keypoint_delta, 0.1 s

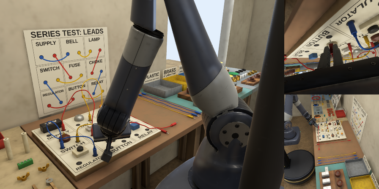R -108 399 644, -17 71 68, -97 0 -24, 10. Base. Camera 467, 0 34 94, 100 0 0

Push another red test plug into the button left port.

R500500500491499498509499502
